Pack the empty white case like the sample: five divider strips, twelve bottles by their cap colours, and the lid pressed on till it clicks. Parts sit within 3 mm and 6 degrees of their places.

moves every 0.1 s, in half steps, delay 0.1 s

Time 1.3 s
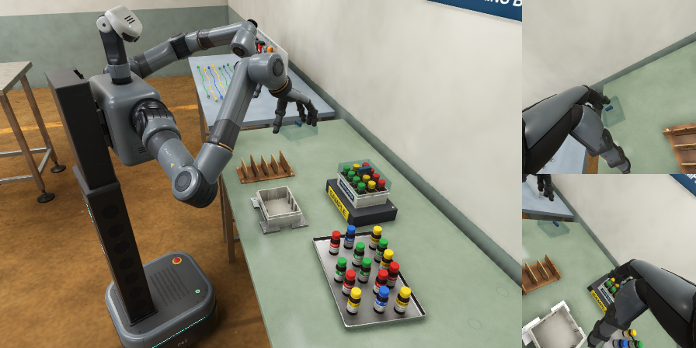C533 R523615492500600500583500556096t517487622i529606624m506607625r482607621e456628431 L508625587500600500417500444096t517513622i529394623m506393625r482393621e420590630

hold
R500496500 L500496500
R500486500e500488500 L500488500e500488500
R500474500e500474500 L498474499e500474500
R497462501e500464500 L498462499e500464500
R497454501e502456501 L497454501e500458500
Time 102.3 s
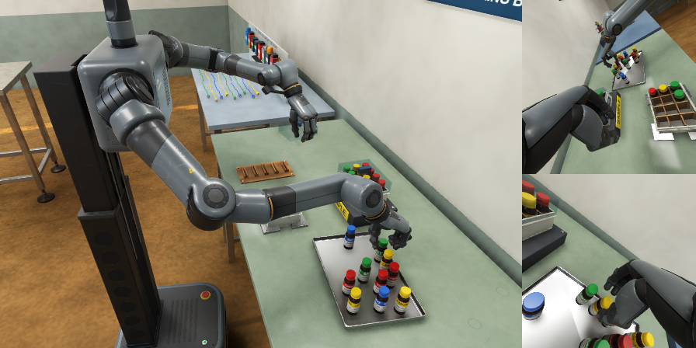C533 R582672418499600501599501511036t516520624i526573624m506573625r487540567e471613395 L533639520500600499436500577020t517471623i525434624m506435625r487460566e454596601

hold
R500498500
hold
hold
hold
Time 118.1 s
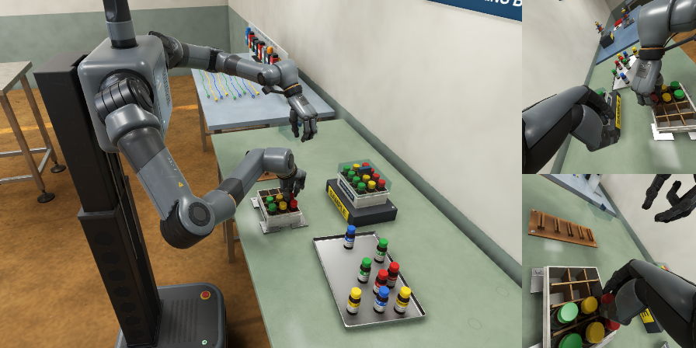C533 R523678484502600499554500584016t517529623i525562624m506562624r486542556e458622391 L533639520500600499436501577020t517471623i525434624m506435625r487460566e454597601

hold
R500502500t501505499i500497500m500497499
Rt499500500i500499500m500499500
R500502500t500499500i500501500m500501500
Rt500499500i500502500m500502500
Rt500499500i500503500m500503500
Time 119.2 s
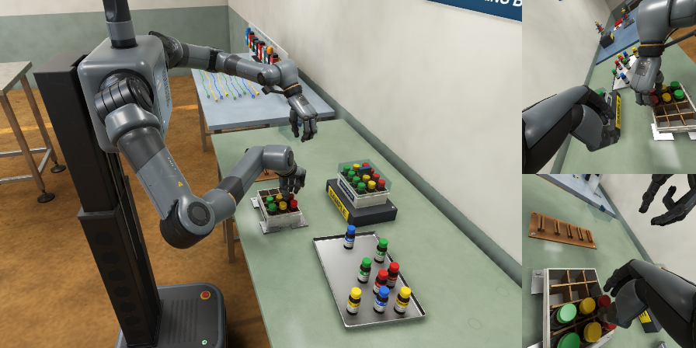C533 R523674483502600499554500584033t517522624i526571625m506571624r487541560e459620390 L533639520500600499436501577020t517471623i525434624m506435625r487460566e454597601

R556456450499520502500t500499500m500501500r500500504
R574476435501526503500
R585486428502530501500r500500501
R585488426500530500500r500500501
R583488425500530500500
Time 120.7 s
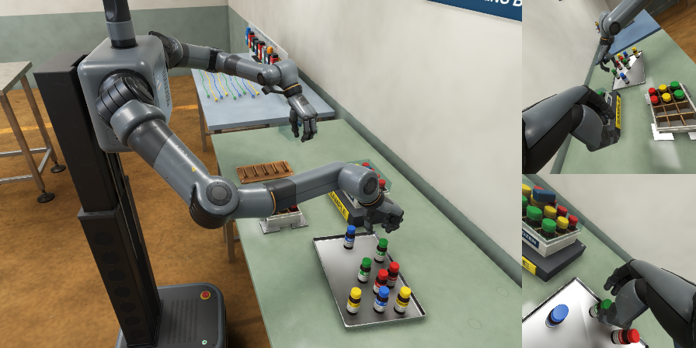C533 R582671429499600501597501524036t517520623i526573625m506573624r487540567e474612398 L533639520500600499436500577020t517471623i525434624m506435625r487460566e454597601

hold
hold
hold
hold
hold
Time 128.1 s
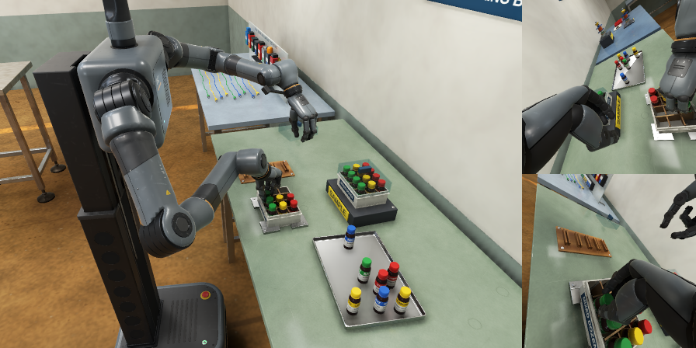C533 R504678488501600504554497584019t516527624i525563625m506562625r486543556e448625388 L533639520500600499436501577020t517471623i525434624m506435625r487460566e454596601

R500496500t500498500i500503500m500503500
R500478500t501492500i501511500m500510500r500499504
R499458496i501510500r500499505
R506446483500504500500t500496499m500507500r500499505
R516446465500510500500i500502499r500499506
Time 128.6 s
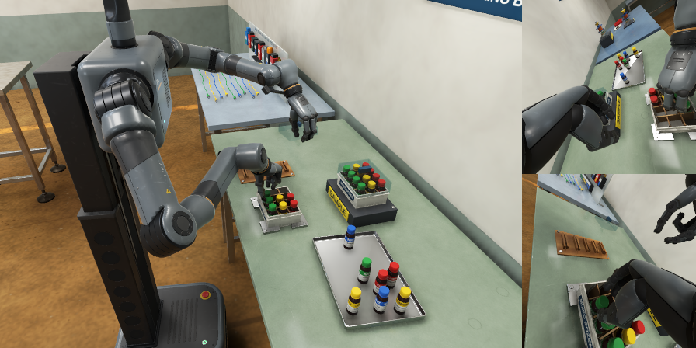C533 R504671487501600504555496583037t517519624i526573625m506572624r487541561e450622386 L533639520500600499436501577020t517471623i525434624m506435625r487460566e454596601

R532466439499516502500t500501500r500499505
R542490417499520502500r500499504
R547502408499524502500
R548506407497524501500
R550506407498524499500
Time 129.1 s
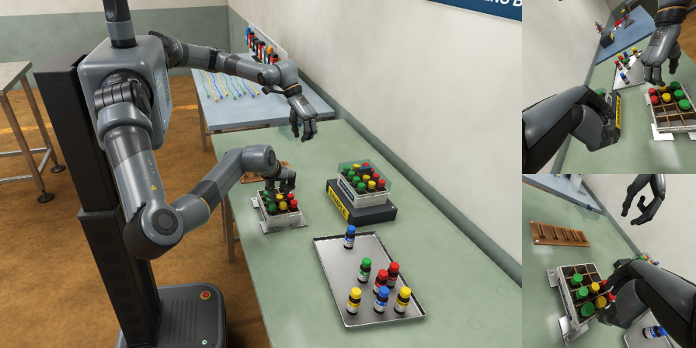C533 R515667465500600503570498571036t517520624i526574624m506573624r487540566e444612376 L533639520500600499436501577020t517471623i525434624m506435625r487460566e454596601

R550508407498524499500e480462472
R548508407500524500500
R548506407499524502500
R548506407497524501500
R548506407498524499500
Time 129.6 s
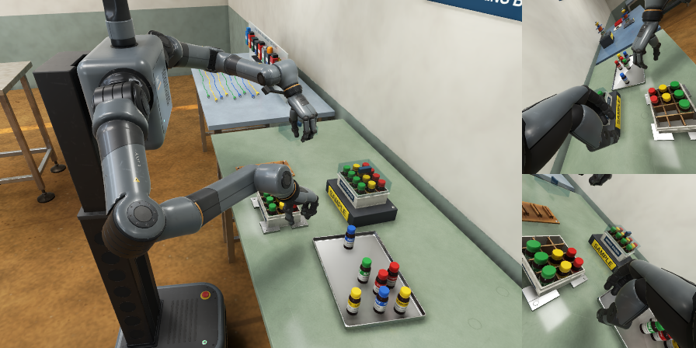C533 R526668442501600502583498556036t517520624i526574624m506573624r487540566e440605370 L533639520500600499436501577020t517471623i525434624m506435625r487460566e454596601

R548508407498526499500
R550506407497526501500
R550506407499524502500
R547506408500524500500
R547506408498524499500
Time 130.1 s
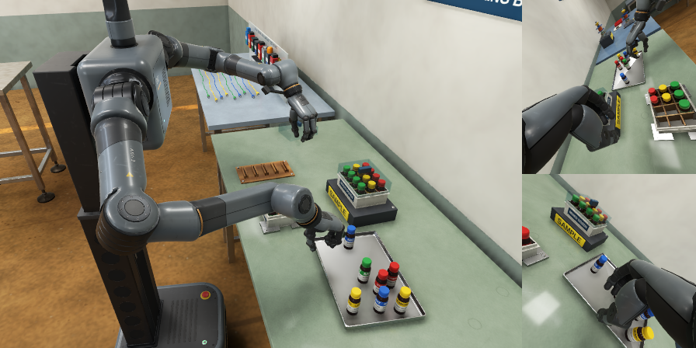C533 R541670413500600501595499533036t517520624i526574624m506573624r487540566e439600368 L533639520500600499436501577020t517471623i525434624m506435625r487460566e454596601

R549506409498524499500
R549504409498524499500
R546506410497522501500
R539504427497518501500
R527504448500514500500
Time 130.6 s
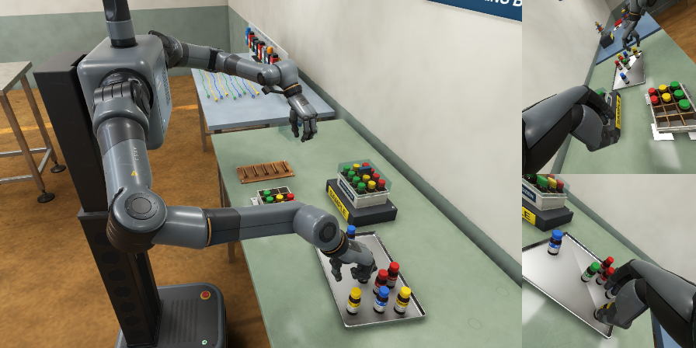C533 R552671391500600500599500514036t517520624i526574624m506573624r487540566e442600369 L533639520500600499436501577020t517471623i525434624m506435625r487460566e454596601

R514502473
hold
R500498500498502499500
hold
hold
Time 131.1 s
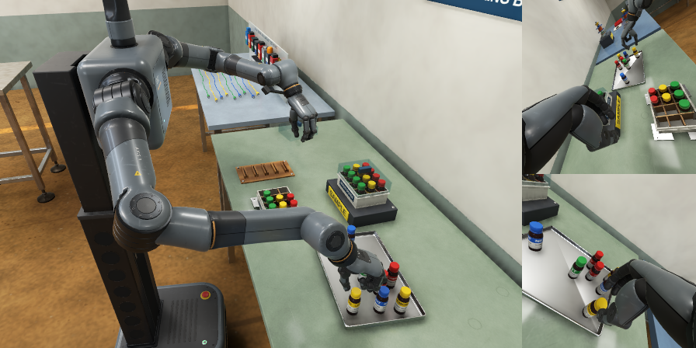C533 R554671386500600500600500509036t517520624i526574624m506573624r487540566e445601370 L533639520500600499436501577020t517471623i525434624m506435625r487460566e454596601

hold
hold
R500506500t500505500i500496500m500495500
R498514499
R500520500t500505500m500495500
R500522500t500504500i500497500m500495500
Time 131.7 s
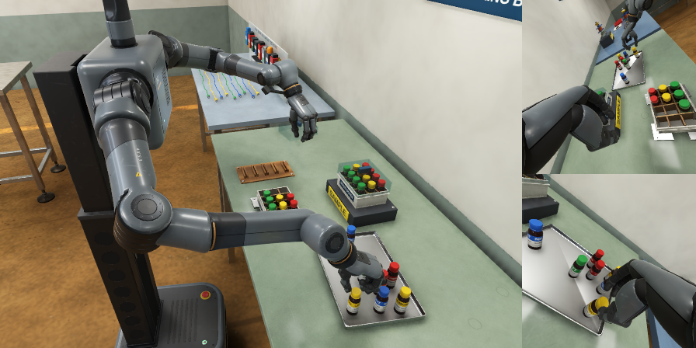C533 R554674386500600500600500509027t517525624i526570624m506568624r487540566e445602370 L533639520500600499436501577020t517471623i525434624m506435625r487460566e454596601

R500518500t500504500i500497500m500495500
R500514500t500504500i500497500m500495500
R500510500t500504500i500497500m500495500
Rt500501500i500497500m500495500
Rt500499500i500497501m500501500
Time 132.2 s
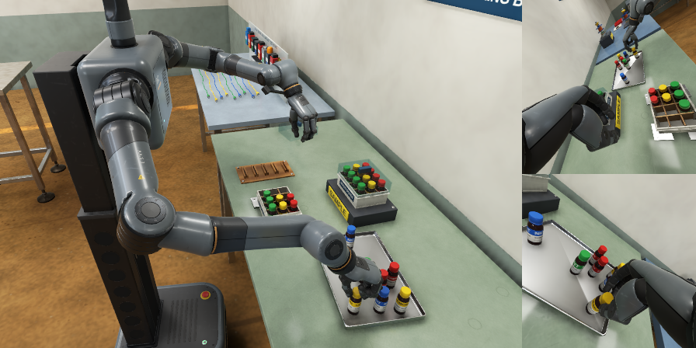C533 R554677386500600500600500509018t517529624i525566624m506562625r487540566e445604371 L533639520500600499436501577020t517471623i525434624m506435625r487460566e454596601

R499502502i500497501
Ri500495500
Rt500505499i500498499m500496499
Rt501512497i500497498m500493498r500501498
Rt502516496i500495498m500492498r500500497
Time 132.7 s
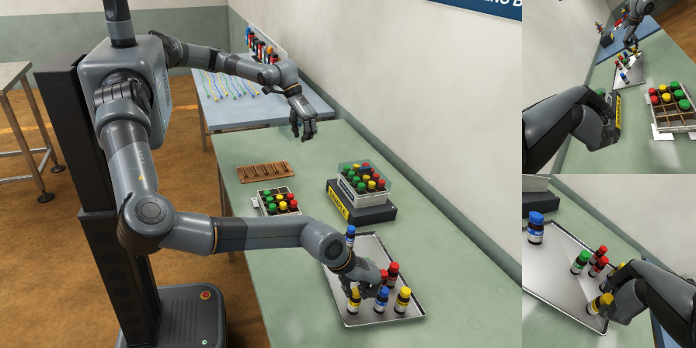C533 R554678386500600500600500509017t517529624i525564625m506561624r487540566e445604372 L533639520500600499436501577020t517471623i525434624m506435625r487460566e454596601

Rt501512497i500495499m500495498r500500497
Rr500500497
Rt501510497r500500497
R500496500r500500497
R498472499
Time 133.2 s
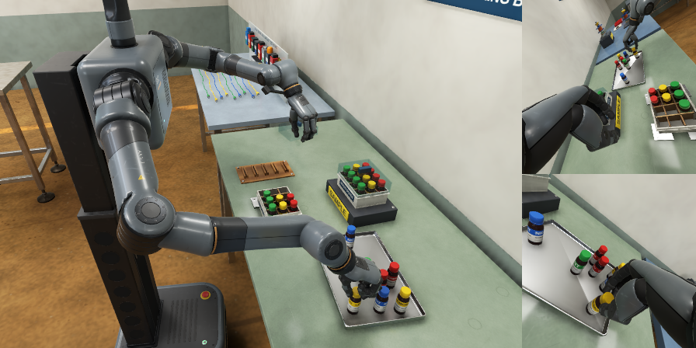C533 R554677386500600500600500509016t517530623i525564625m506561625r487540561e445604371 L533639520500600499436501577020t517471623i525434624m506435625r487460566e454596601

R498442499r500501497
R495416509500496500500t501511497i500494498m500494498e493448476
R487406525500492500500r500501498e492442476
R474424555500486500500t501513497r500501498e490452481
R464452583499480502500t501514496i499493498m500493497
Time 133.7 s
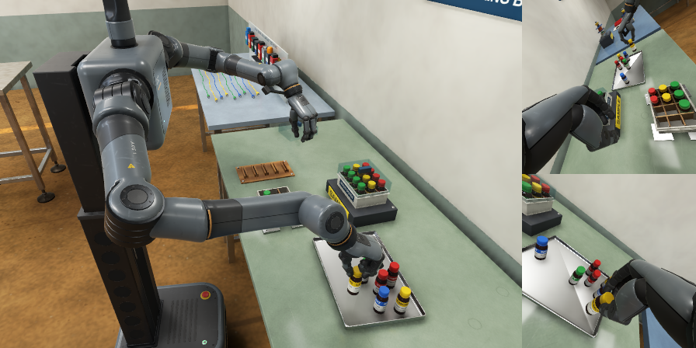C533 R552658392501600500599499514016t517530623i525564625m506561625r487542557e442592366 L533639520500600499436500577020t517471623i525434624m506435625r487460566e454596601

R458474595499476502500t501515496m500492497r500501499
R459482600502474501500
R457486599502474501500t502515496
R456484601500474500500
R458484602500474500500
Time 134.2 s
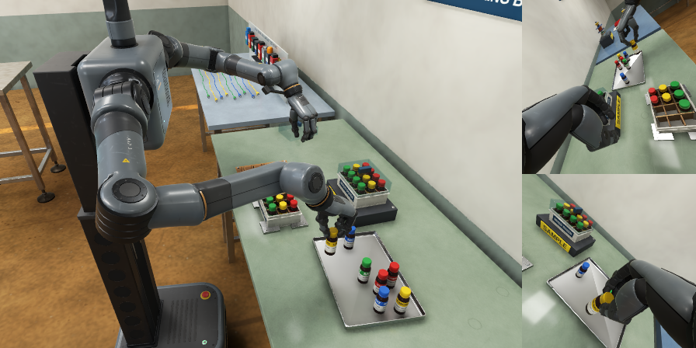C533 R541652419500600500593500537015t517530623i525564625m506561625r486543556e441591366 L533639520500600499436500577020t517471623i525434624m506435625r487460566e454596601

R458484602502474501500
R458484602502474501500
R456486601500476500500
R457484599500476500500
R459484600500474500500
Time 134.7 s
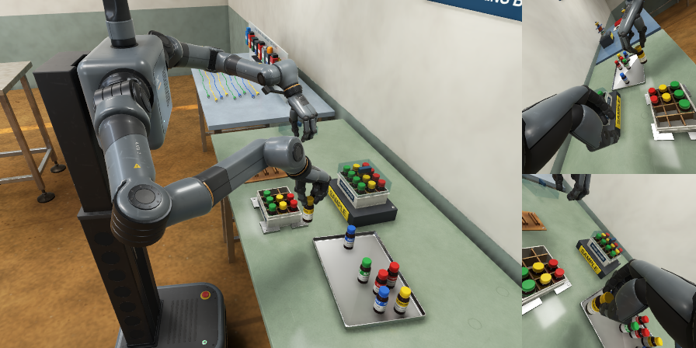C533 R530649447500600500582500558015t517530623i525564625m506561625r486543556e447597369 L533639520500600499436500577020t517471623i525434624m506435625r487460566e454596601

R459484600500474500500
R456484601502474501500
R456484601502474501500t501510497i500495498m500494497
R459486600500474500500
R459496598500474500500
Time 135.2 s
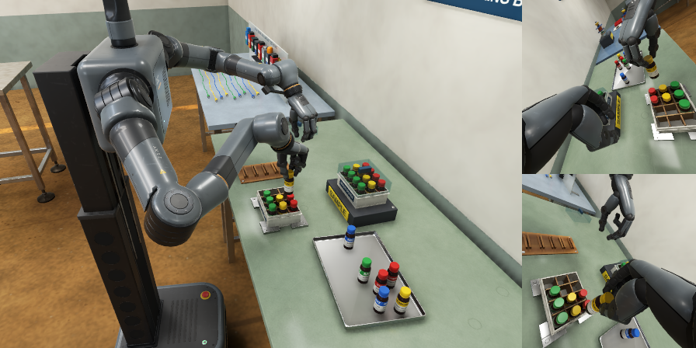C533 R520645472500600500567500574016t517530623i525564624m506561625r486543556e456604376 L533639520500600499436500577020t517471623i525434624m506435625r487460566e454596601

R461512594500476500500m500495498
R472548567502484501500
R486578535502492501500t501512497i500494499m500494498
R496580511t501513496m500493497
R499562502t502515496i499493498m500492497
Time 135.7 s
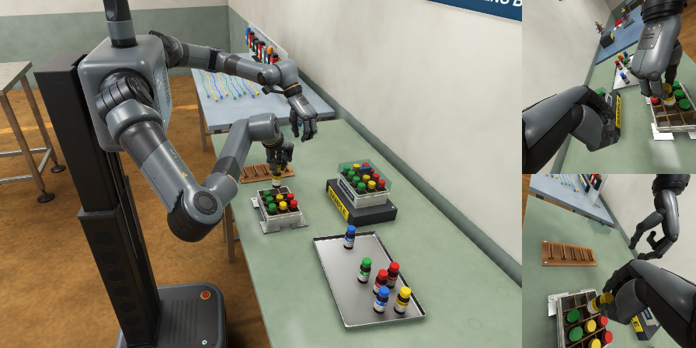C533 R512657491499600500554501584016t517530623i525564624m506561625r486543556e464614388 L533639520500600499436501577020t517471623i525434624m506435625r487460566e454596601

R500534500
R500512500t501510498i500495499m500494498
Rm500495498
Rt501510497
hold
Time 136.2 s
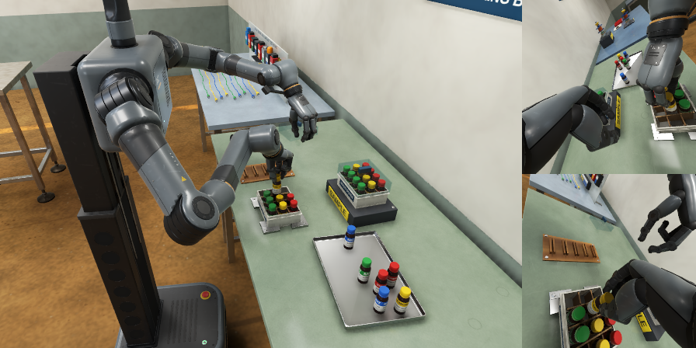C533 R512663491500600500554500584016t517530624i525564625m506561625r486543556e461617390 L533639520500600499436501577020t517471623i525434624m506435625r487460566e454596601

hold
hold
hold
R499514497501500498500
R498528495
R499542496503500499500
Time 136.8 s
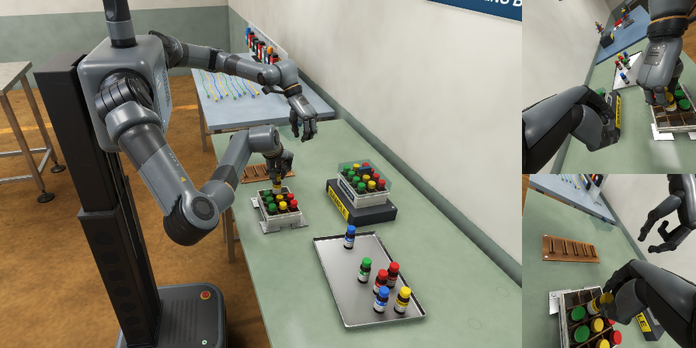C533 R512664490500600500554500584016t517530623i525564625m506561625r486543556e461618389 L533639520500600499436501577020t517471623i525434624m506435625r487460566e454596601

R501552498
R500552500
R500544500
R502526501
hold
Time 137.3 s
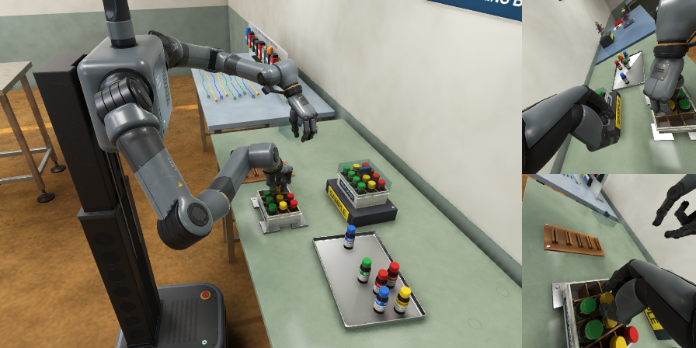C533 R512678490500600501554499584016t517530623i525564625m506561625r486543556e457622391 L533639520500600499436501577020t517471623i525434624m506435625r487460566e454596601

hold
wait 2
R500500500t500507498i500496499m500496498
R500502500t500503499i500499499m500498499
Rt500499500i500501500m500501500
R498502499t500499500i500502500
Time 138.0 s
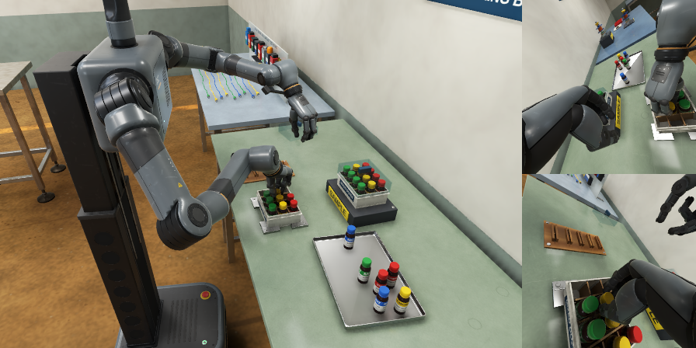C533 R512678490501600501554499584017t517529623i525564624m506561625r486543556e457622391 L533639520500600499436501577020t517471623i525434624m506435625r487460566e454596601

R500500500t500499500i500502500m500502500
R500494500t500498500i500503500m500503500
R500476500t500494500i500505500m500508500r500499502
R501456496t500492500i501507500m500510500r500499505
R514444477500510500500t500494500m500507500r500498506
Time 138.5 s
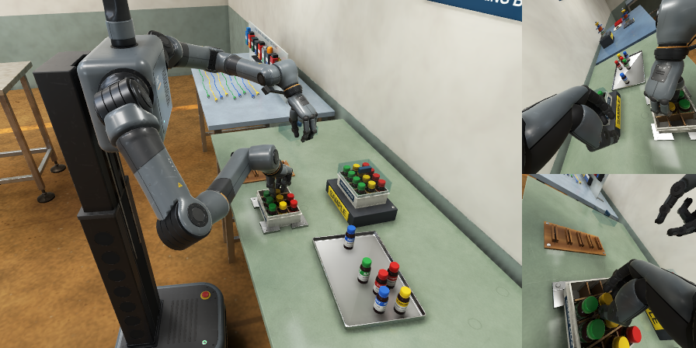C533 R512676490501600501554499584025t517526623i525568625m506566625r486542557e457622391 L533639520500600499436501577020t517471623i525434624m506435625r487460566e454596601

R530438456500520500500r500498506
R543442437499528502500r500499505e497464465
R552446425499534502500e496464465
R555446422500536500500r500500502e492466468
R555446422500536500500
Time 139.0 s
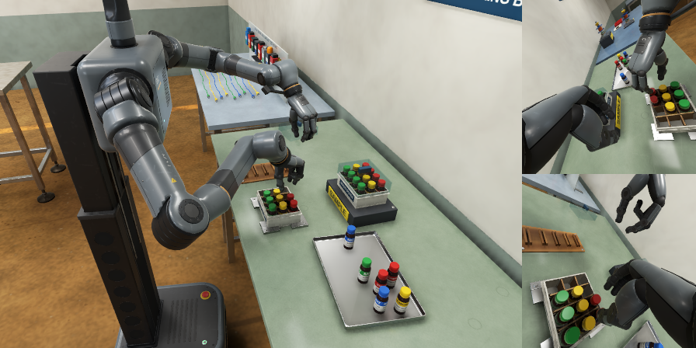C533 R521661477501600501570499571037t517520623i526573625m506573625r487540565e457614383 L533639520500600499436501577020t517471623i525434624m506435625r487460566e454596601

R558446421500536500500r500500501
R556450420497538501500
R556458420497538501500
R559470421500538500500
R560492419500538500500
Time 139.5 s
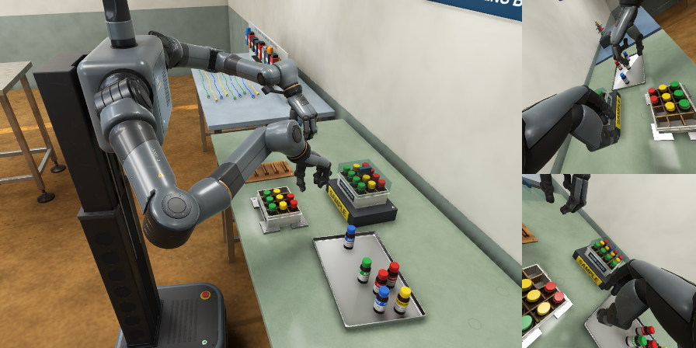C533 R536647455500600500590500543037t517520623i526573625m506573625r487540567e455606376 L533639520500600499436501577020t517471623i525434624m506435625r487460566e454596601

R560516419500538500500
R560534419498538499500
R558544421498536499500
R558550421500536500500
R559550421500538500500
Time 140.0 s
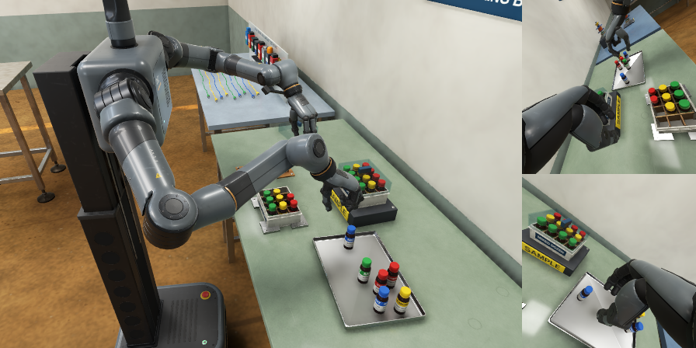C533 R554653430500600500600500506037t517520623i526573625m506573625r487540567e455608378 L533639520500600499436501577020t517471623i525434624m506435625r487460566e454596601

R559550421498538499500
R559550421498536499500e521514524
R559550421501536498500e526514528
R556548424501536498500e530516534
R547540438498530499500e531512532
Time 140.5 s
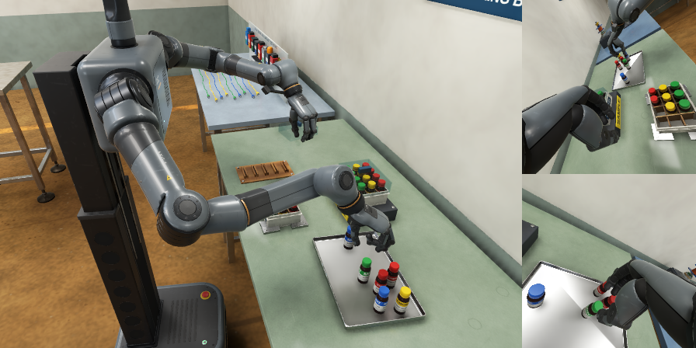C533 R569666408500600501596501471037t517520623i526573625m506573625r487540567e461612385 L533639520500600499436501577020t517471623i525434624m506435625r487460566e454596601

R535528455498522499500e527506526
R518514479498512499500
R506504496
hold
hold
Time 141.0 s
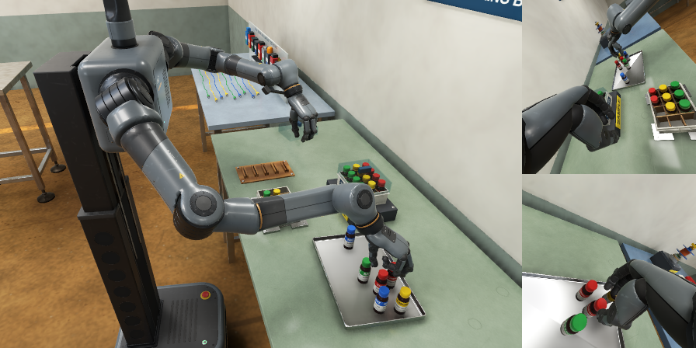C533 R575671399500600500591500458037t517520623i526573625m506573625r487540567e465613389 L533639520500600499436501577020t517471623i525434624m506435625r487460566e454596601

hold
hold
hold
hold
R498508499t500505500i500495500m500495500
R499516497
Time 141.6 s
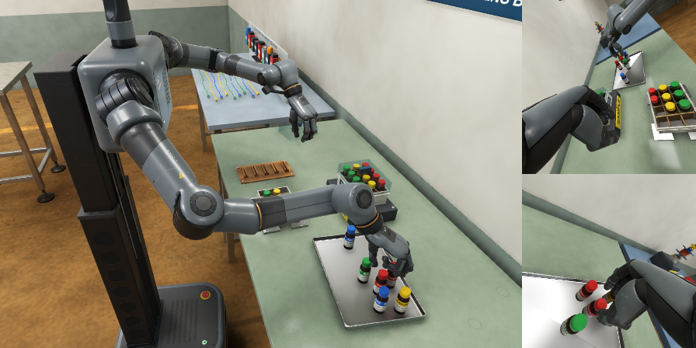C533 R575671400500600500591500458036t517520623i526573625m506573625r487540567e465613389 L533639520500600499436501577020t517471623i525434624m506435625r487460566e454596601

R501522498t500505500i500495500m500495500
R500522500t500504500i500495500m500494500
R499518502t500504500i500495500m500495500
R500516500t500504500i500495500m500494500
R500510500t500504500i500495500m500494500
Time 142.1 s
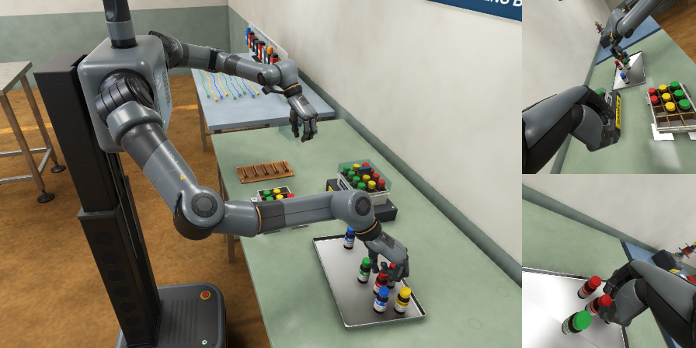C533 R575677399500600500591500458020t517527623i525565625m506564625r487540567e465615391 L533639520500600499436501577020t517471623i525434624m506435625r487460566e454596601

R500506500t500499500i500497500m500494500
Rt501505499i500498499m500498499r500500499
Rt501512497i500496498m500497497r500500497
Rt502518495i500494498m500495497
R500504500t501516495m500494497r500500497
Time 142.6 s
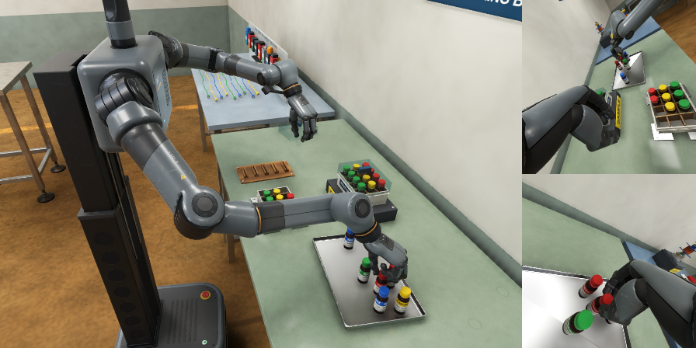C533 R575678399500600500591500458016t517529623i525563624m506561624r487540564e465615391 L533639520500600499436501577020t517471623i525434624m506435625r487460566e454596601

Ri499492498m500493497r500500497
Rr500500497
Rt502514496r500500497
hold
Rr500501497
R498498499
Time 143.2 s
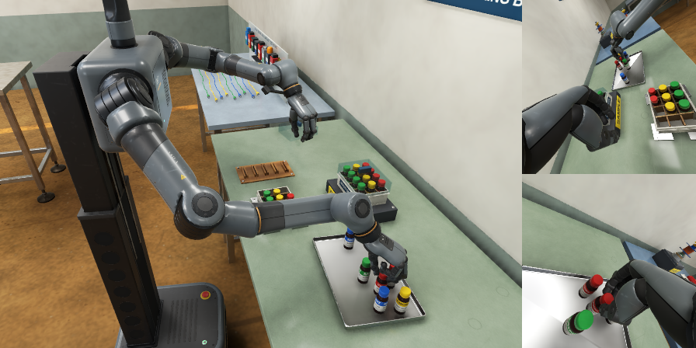C533 R575678399500600500591500458015t517529623i525562624m506561624r487540559e465615391 L533639520500600499436501577020t517471623i525434624m506435625r487460566e454596601

R498474499
R500444500r500501499
R499414502
R493398508500496500500
R479406531500484500500e490466467
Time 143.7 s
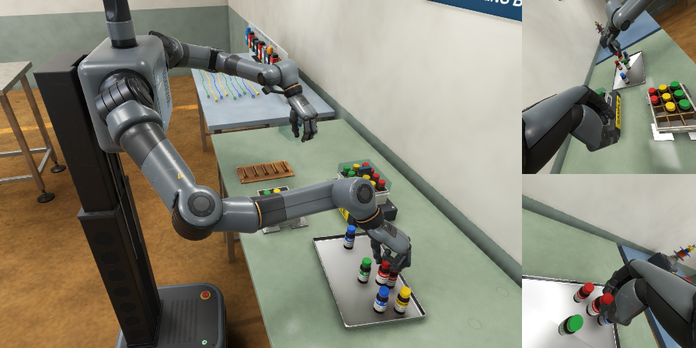C533 R575665400500600500591500458015t517529623i525562625m506561624r487542557e465612388 L533639520500600499436500577020t517471623i525434624m506435625r487460566e454596601

R464428555500474500500e484472467
R453458573499468502500
R450480582499464502500
R449490584500462500500
R449490584502462501500
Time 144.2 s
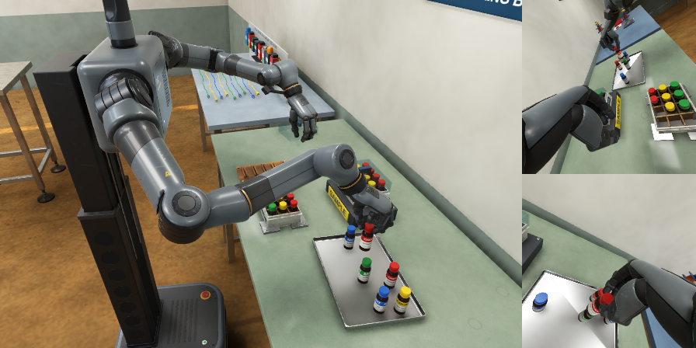C533 R565651417500600499599500484015t517529623i525562625m506561624r487542557e460607381 L533639520500600499436500577020t517471623i525434624m506435625r487460566e454596601

R449490584502462501500
R449492584499462502500
R449492584499462502500
R449490584502462501500e503494499
R449490584502462501500
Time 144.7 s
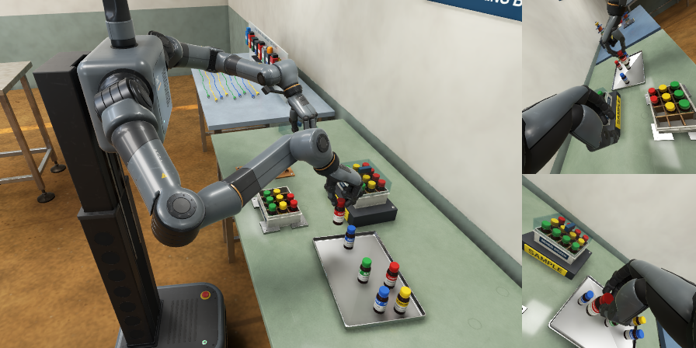C533 R551648440500600499598500520015t517529623i525562625m506561624r487542557e458608379 L533639520500600499436500577020t517471623i525434624m506435625r487460566e454596601

R449488584500462500500
R447490583500462500500
R449490584502462501500
R449490584501462503500
R450490582499462502500
